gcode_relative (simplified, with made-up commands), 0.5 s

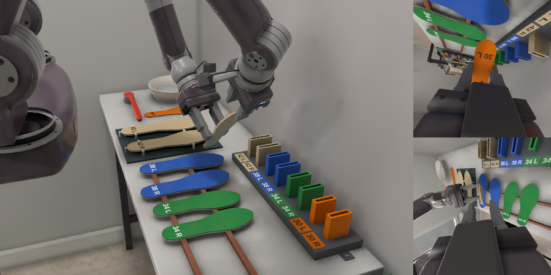R 470 -92 267, 10 66 -74, 18 -75 -64, 34. L 466 26 152, 20 -74 -65, 97 25 2, 41. Base. Camera 141 -812 598, 30 84 -46, 94 -34 0

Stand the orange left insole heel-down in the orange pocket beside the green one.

T1 G91 G1 X2.7 Y1.0 Z-1.2 A0.0 B0.1 C0.0 S34.0
T2 G91 G1 X2.3 Y0.9 Z-1.2 A0.0 B0.1 C0.0 S35.7
M100 (base) -29.8 -22.5 0.1
